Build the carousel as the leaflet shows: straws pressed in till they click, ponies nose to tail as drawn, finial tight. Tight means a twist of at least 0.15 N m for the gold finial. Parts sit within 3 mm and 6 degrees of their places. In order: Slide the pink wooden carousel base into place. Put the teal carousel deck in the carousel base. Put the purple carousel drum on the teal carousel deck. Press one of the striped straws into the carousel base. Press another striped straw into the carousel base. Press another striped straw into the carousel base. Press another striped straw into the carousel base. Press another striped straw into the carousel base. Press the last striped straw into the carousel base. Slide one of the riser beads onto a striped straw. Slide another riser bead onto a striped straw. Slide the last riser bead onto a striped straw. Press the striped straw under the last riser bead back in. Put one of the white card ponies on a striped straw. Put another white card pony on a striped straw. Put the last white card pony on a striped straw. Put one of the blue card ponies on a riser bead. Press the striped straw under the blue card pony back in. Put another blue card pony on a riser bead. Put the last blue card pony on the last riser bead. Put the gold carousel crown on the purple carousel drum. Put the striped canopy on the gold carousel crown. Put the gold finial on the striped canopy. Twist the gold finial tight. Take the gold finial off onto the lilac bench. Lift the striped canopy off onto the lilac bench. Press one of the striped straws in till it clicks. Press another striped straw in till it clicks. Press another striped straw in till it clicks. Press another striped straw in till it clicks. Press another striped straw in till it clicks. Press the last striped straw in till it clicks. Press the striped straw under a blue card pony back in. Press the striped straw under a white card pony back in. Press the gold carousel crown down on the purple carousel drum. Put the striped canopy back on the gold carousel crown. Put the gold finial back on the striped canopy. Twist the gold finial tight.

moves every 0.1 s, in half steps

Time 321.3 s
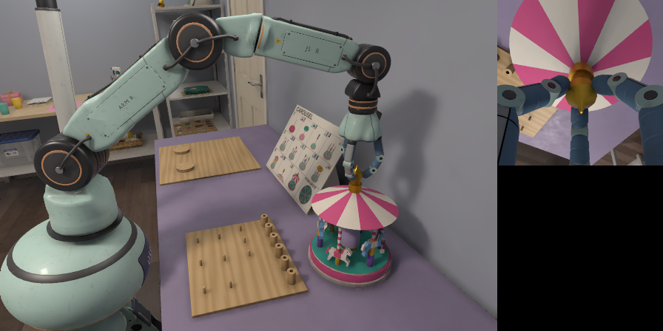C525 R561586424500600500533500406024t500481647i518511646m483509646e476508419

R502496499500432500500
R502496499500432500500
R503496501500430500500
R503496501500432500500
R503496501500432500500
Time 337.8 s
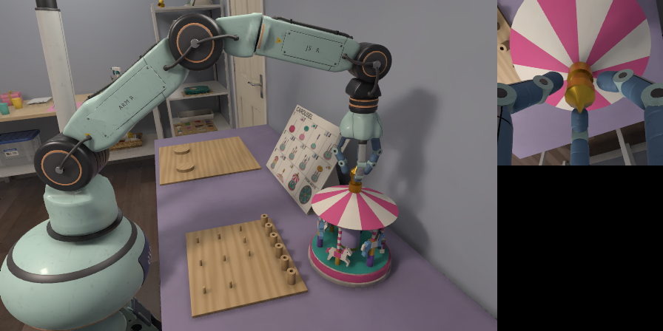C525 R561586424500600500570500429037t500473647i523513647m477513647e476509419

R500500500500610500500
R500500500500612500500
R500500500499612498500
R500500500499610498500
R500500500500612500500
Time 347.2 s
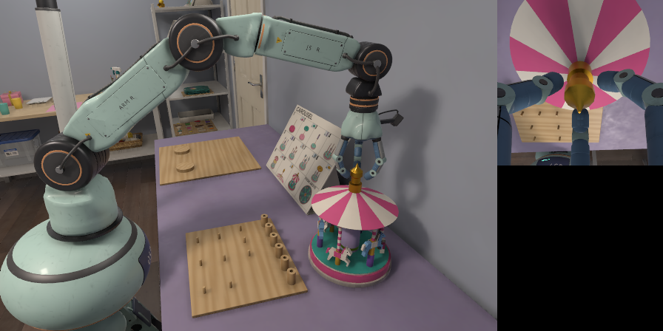C525 R561585424500600500461500408037t500474646i524513647m477514647e476509419

R499500503499620498500
R500500500499620498500
R500500500500610500500
R500500500500566500500
hold
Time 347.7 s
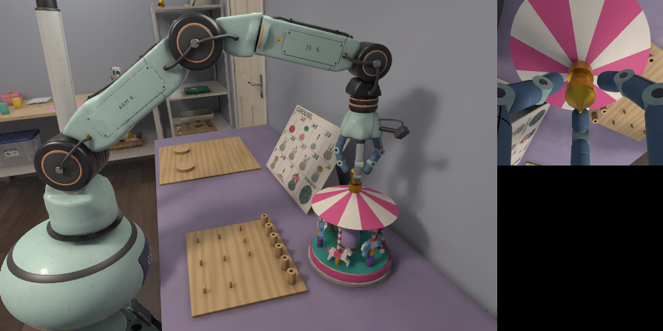C525 R561586424500600500402500478037t500474646i524513647m477514646e476509419

R500500500500502500500
hold
Rt500505500i495497500m504497500
hold
Rt500505500
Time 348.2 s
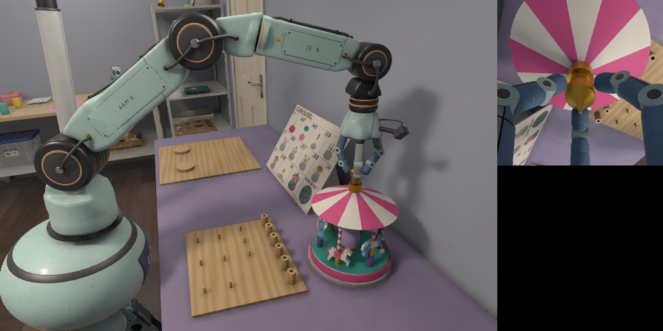C525 R561586424500600500402500479029t500478646i520511647m480511647e476509419

Rt500505500i495497500m504498500
Rt500505500i495497500m504498500
Rt500501499i498499499m501499499
Rt500503498i494497497m505497497
Rt500507496i490495494m509495495
Rt500508497i490494495m510494496
hold
Rm509495496
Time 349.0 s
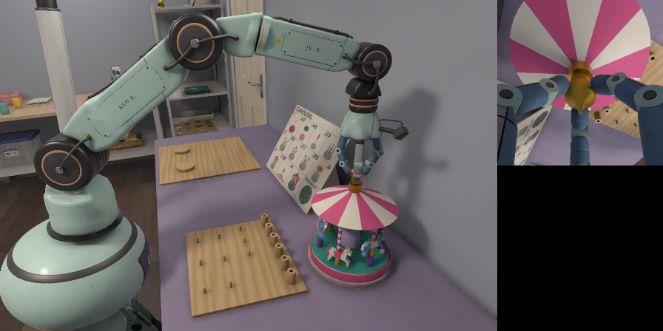C525 R561586424500600500402500479025t500480646i517510646m482510646e476509419

R500500500500494500500
R500500500500482500500
R500500500500450500500
R500498500500420500500
R500498500500404500500
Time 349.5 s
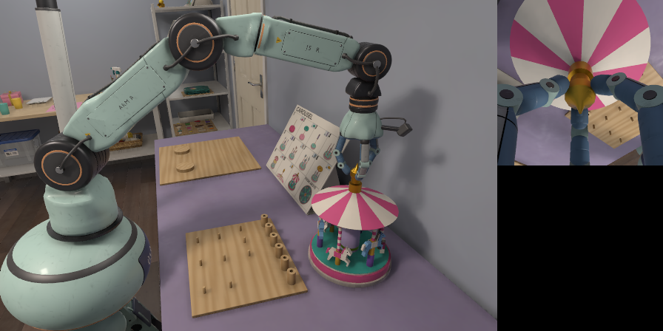C525 R561586424500600500411500454025t500480646i517510646m482510646e476508419

R500500500500396500500
R500500500500392500500
R500498500500392500500
R500498500500392500500
R500500500500394500500
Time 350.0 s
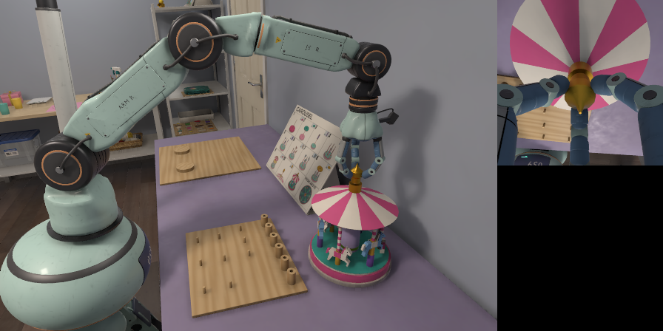C525 R561586424501600500487500401025t500480646i517510646m482510646e476508419

R500500500500394500500
R500498500500394500500
R500498500498392501500
R500500500498392501500
R500500500501394502500
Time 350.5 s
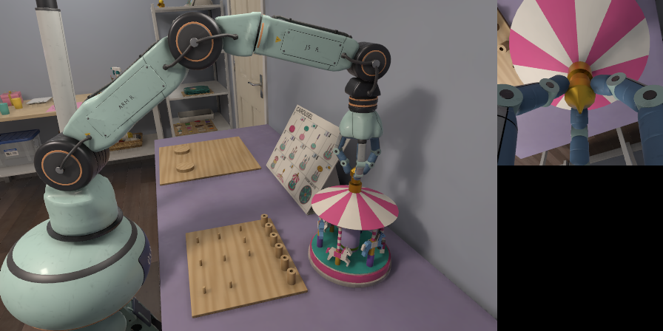C525 R561586424501600499582499443025t500480646i517510646m482510646e476508419

R500498500501394502500
R502498499500394500500
R500500500500394500500
R500500500500392500500
R502498499500392500500
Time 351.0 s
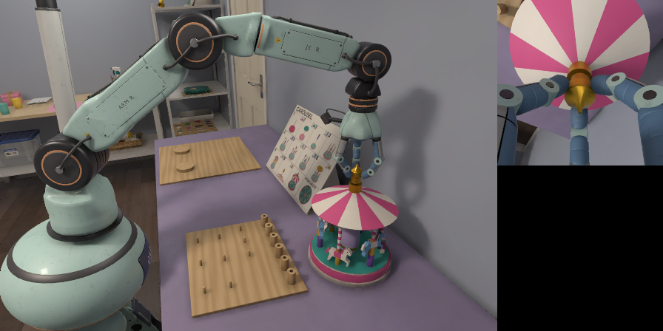C525 R561585424500600500592500539025t500480646i517510646m482509646e476508419

R502498499500394500500
R500500500500394500500
R500500500500394500500
R502498499500394500500i492494496m510497496
R502498499500394500500
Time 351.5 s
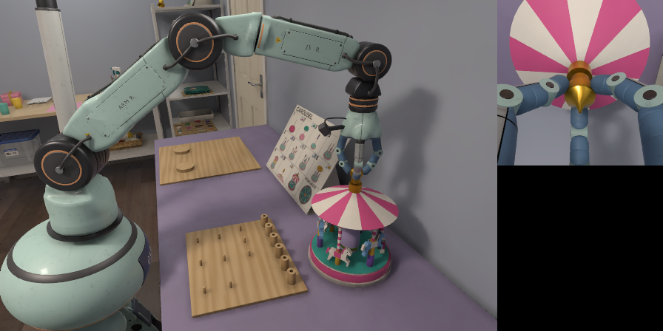C525 R561585424500600500519500598025t500480646i518510647m482510646e476508419

R500500500500394500500
R500500500500394500500
R501498502500394500500
R500498500500394500500
R500500500500392500500i491494495m508495496
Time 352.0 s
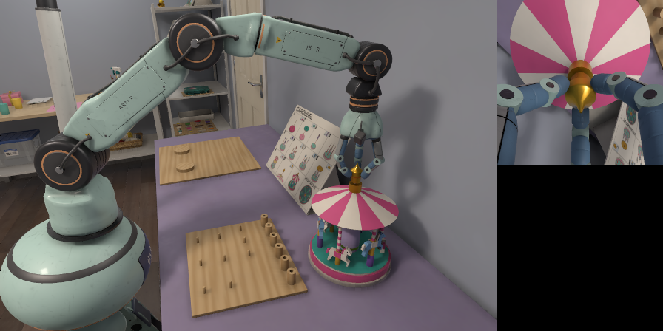C525 R561585424500600500428500569025t500480646i518510647m483511646e476509419

R500500500500394500500
R500498500500404500500
R500498500500442500500
R500498500500480500500
hold
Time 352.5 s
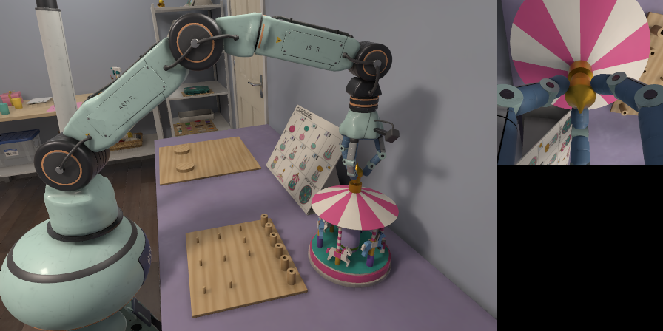C525 R561585424500600500401500511025t500480646i518510646m482510646e476509419

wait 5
Rt500505497i494496497m506497497
Rt500502499i498499499m502499499
Rt500499500i501501500m499501500
Rt500496500i503502500m497502500
Rt500495500i504502500m496502500
hold
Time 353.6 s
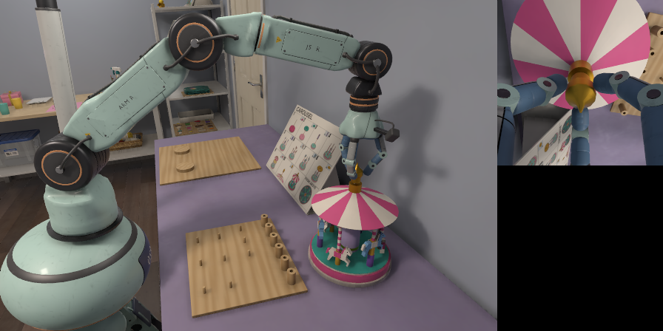C525 R561585424500600500401500511031t500476646i521511647m480512646e476509419

Rm498501500
Rt500499500i501501500
R500500500500504500500t500499500
R500500500500518500500
R500500500500538500500
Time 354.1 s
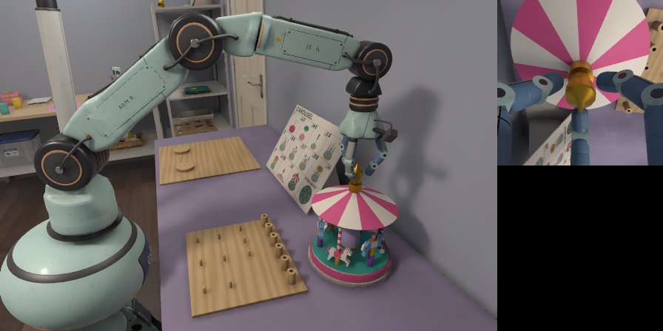C525 R561585424500600500402500520036t500474646i523513647m478513646e476509419

R500500500500570500500
R500500500500598500500
R500500500500610500500
R498500501500610500500
R498500501500610500500
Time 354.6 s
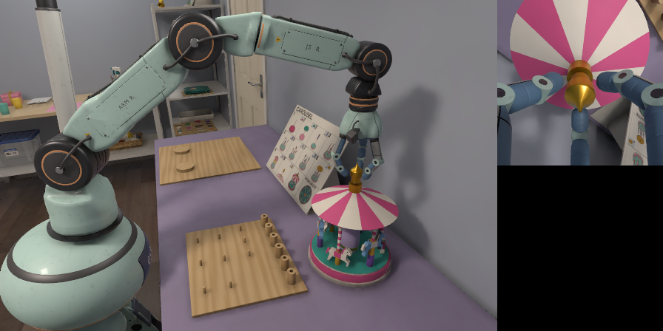C525 R561585424500600500457500590036t500474646i523513647m478513646e476508419

R500500500500612500500
R502500499500612500500
R500500500500610500500
R500500500500612500500
R500500500500610500500
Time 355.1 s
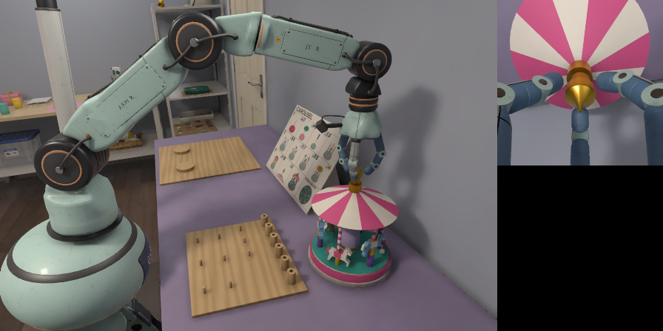C525 R561585424500600500556500583036t500474646i523513647m478513646e476508419

R500500500500610500500
R500500500500610500500
R500500500500612500500
R500500500500612500500
R500500500500610500500
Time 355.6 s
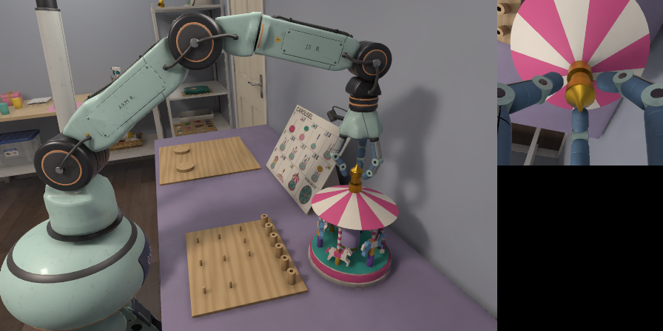C525 R561585424500600500600500504036t500474646i523513647m478513646e476508419

R500500500500612500500
R500500500500612500500
R500500500499610498500
R500500500499612498500
R500500500500610500500
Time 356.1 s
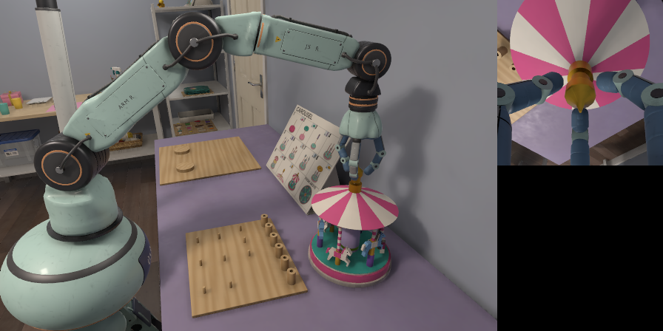C525 R561585424500600500545499411036t500474646i523513647m478513646e476508419

R500500500500612500500
R500500500500610500500
R500500500500610500500
R500500500499612498500
R500500500499612498500
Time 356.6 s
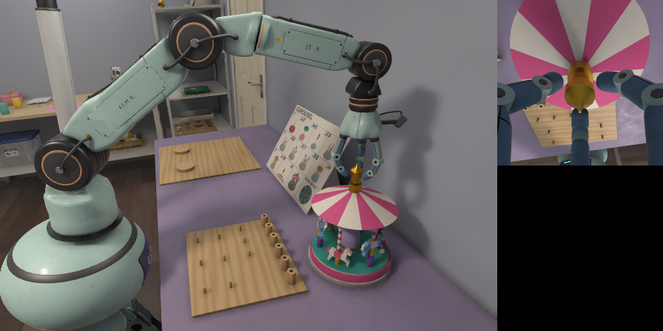C525 R561585424500600500446500416036t500474646i523513647m478513646e476508419

R500500500500612500500
R500500500500612500500
R500500500500602500500
R500500500500560500500
R500500500
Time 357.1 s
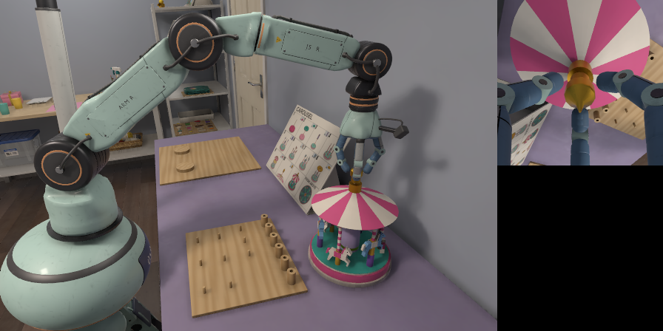C525 R561585424500600500402500478036t500474646i523513647m478513646e476508419

R500500500500502500500
hold
Rt500505500i496498500m504498500
hold
Ri496498500
Rt500505500i495497500m504498500
Rm504498500
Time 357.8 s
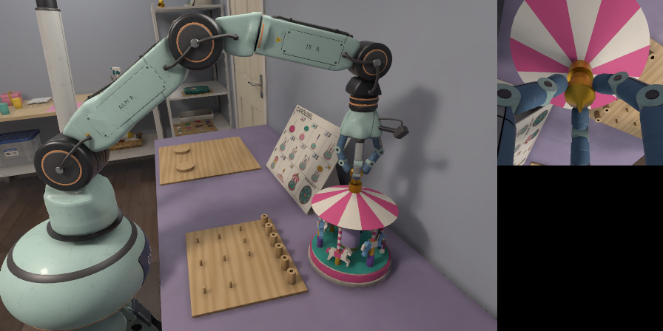C525 R561585424500600500402500479028t500478647i519511647m481511646e476508419

Rt500501500i499500500m500499500
Rt500503498i495497497m504497498
Rt500507496i491495495m508495495
Rt500508496i490494495m510494495
Rm509495496
hold
R500498500500494500500
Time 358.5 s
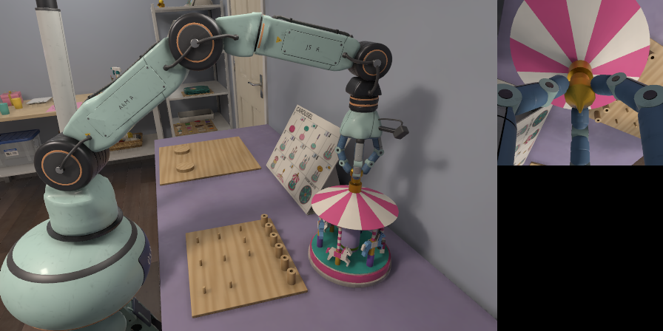C525 R561585424500600500402500479025t500480646i517510646m482510646e476509419

R500498500500482500500
R500498500500450500500
R500498500500420500500
R500498500500402500500
R500498500500396500500
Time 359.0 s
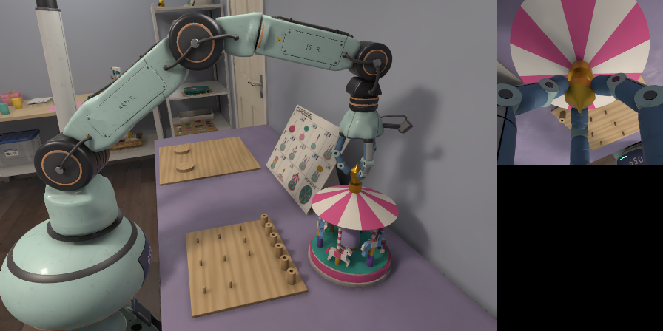C525 R561585424500600500427500432025t500480646i517510646m482510646e476509419

R500498500500394500500
R500498500500392500500
R500498500500394500500
R500498500500394500500
R500498500500394500500
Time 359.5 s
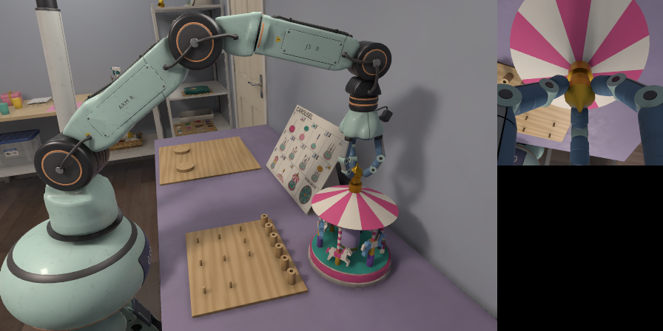C525 R561585424500600499516499401025t500480646i517510646m482510646e476508419

R500498500501392502500i492494496m510496496
R500498500501392502500
R500498500500392500500
R500498500500396500500
R500498500500396500500
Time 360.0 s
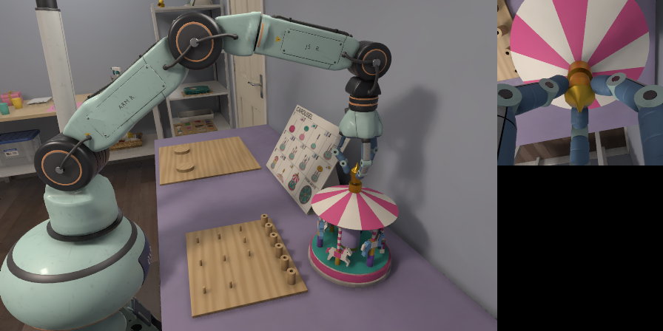C525 R561585424500600500592499461025t500480646i517510646m482510646e476508419

R500498500500394500500
R500498500500394500500
R500498500500394500500
R500498500500392500500
R500498500498394501500
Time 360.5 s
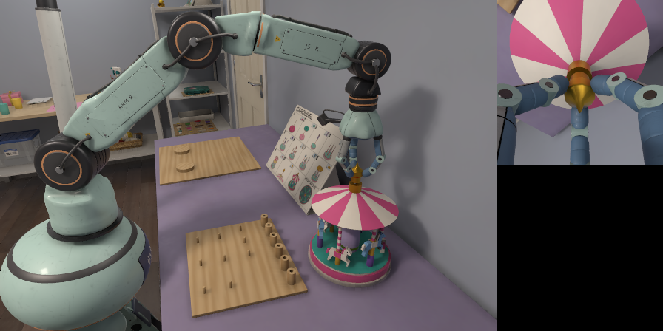C525 R561585424501600500583499555025t500479646i517510646m482510646e475508419

R500498500498394501500
R500498500501392502500
R500498500501394502500
R500498500500394500500
R500498500500392500500
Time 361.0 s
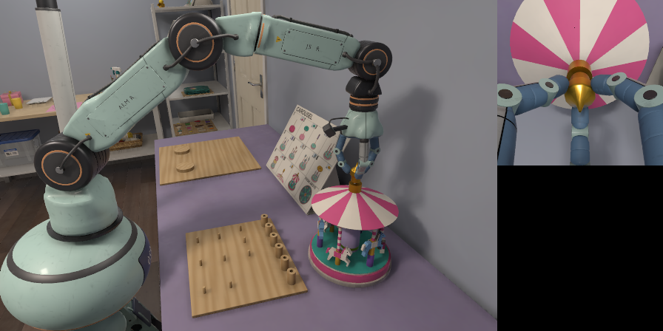C525 R561585424500600500499500600025t500479646i518510646m482510646e476508419

R500498500500394500500
R500498500500394500500
R500498500500394500500
R500500500500392500500
R500502500500392500500
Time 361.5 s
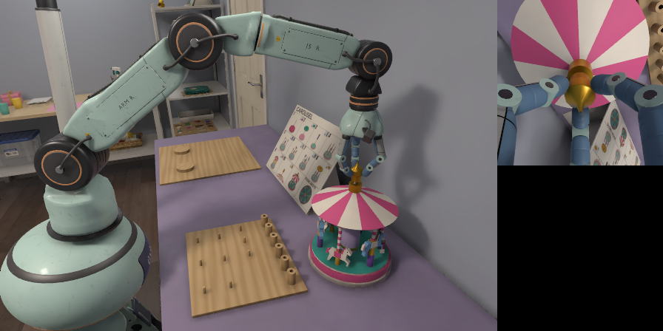C525 R561585424500600500416500554025t500480646i518510646m483511646e476508419

R500500500500404500500
R500500500500442500500
hold
R500500500500498500500
hold
hold
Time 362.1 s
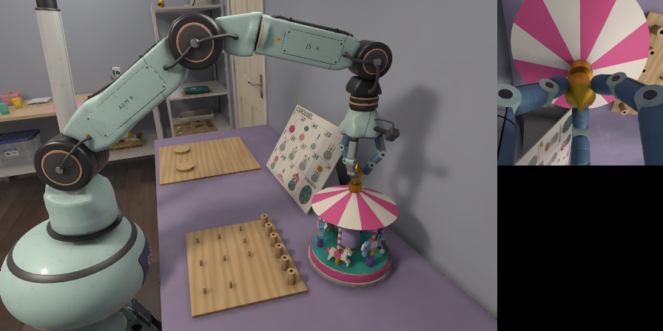C525 R561585424500600500401500511025t500480646i518510646m483511646e476508419

R500496500
R500494500
hold
hold
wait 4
R500502500
